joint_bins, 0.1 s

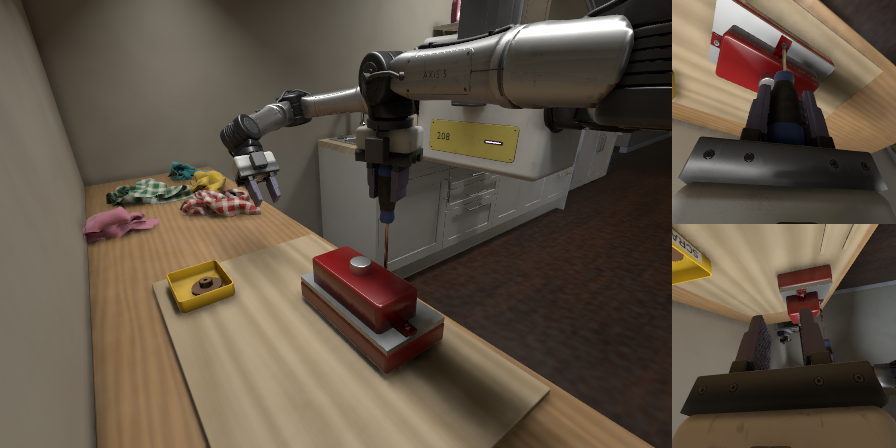R joints 69 71 -78 113 115 -59 -57, 451 -269 175, 2 66 -75, -100 3 0, 34. L joints 98 26 -91 124 97 -88 116, 370 42 248, 0 0 -100, -30 95 0, 29. Torso joints 384. Base. Camera 761 436 427, -53 -75 -40, -80 59 -3

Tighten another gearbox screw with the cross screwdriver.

128 128 128 128 128 128 128 91 128 128 128 128 128 128 128 1 128 128 128 128
